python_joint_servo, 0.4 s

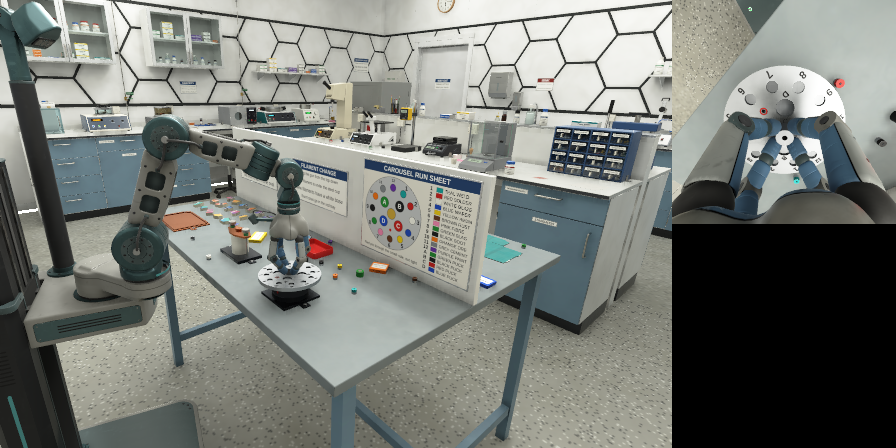R joints 50 -41 12 105 1 64 -26, 521 -188 940, -1 0 -100, 96 27 -1, 18, tips 0 -18 157, 20 0 157, 0 19 157, -17 0 157. Torso joints 535. Base. Camera 217 -1123 1407, 40 85 -33, 91 -42 2
arm.servo_j([0.873, -0.710, 0.203, 1.826, 0.012, 1.118, -0.448])
arm.gripper.move(0.018)
arm.move_thumb(0.000, -0.018, 0.157)
arm.move_index(0.020, 0.000, 0.157)
arm.move_middle(0.000, 0.019, 0.157)
arm.move_ring(-0.017, 0.000, 0.157)
torso.move(0.535)
base.move(0.000, 0.000, 0.000)

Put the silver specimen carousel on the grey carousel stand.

arm.servo_j([0.875, -0.713, 0.215, 1.846, 0.011, 1.086, -0.447])
arm.gripper.move(0.003)
arm.move_thumb(0.000, -0.002, 0.149)
arm.move_index(-0.003, 0.003, 0.144)
arm.move_middle(0.002, -0.003, 0.144)
arm.move_ring(0.005, 0.003, 0.144)
